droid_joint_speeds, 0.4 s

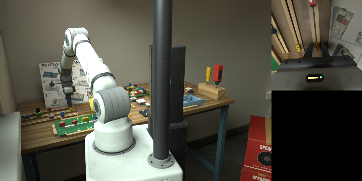R joints 72 54 75 0 52 -85, 259 -626 26, 0 0 -100, 22 -97 0, 29. Torso joints 493. Base. Camera 142 766 544, -21 -93 -31, -97 23 -2

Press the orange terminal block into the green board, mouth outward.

[0.00, 0.00, 0.00, 0.00, 0.00, 0.00, 0.99, 0.000, 0.000, 0.000, 0.000]
